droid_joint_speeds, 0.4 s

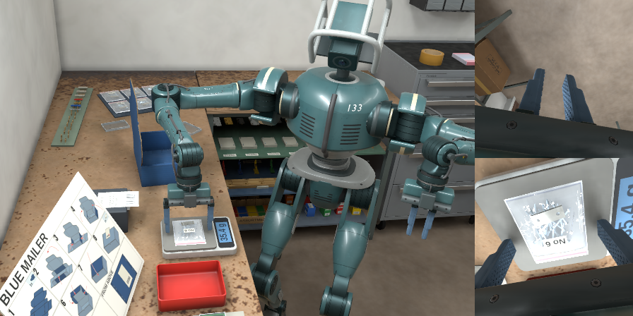R joints 88 61 -94 104 85 -75 12, 480 -285 51, 15 8 -99, -52 85 -1, 104. L joints 103 71 -88 123 92 -93 52, 403 290 172, 20 0 -98, 1 100 0, 24. Torso joints 316. Base. Camera 1492 183 913, -82 -28 -50, -35 93 6

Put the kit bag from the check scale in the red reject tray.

[-0.13, 0.24, 0.04, 0.23, -0.18, 0.43, 0.02, 0.05, 0.00, 0.00, 0.00, 0.00, 0.00, 0.00, 0.00, 0.78, 0.000, 0.000, 0.000, 0.000]
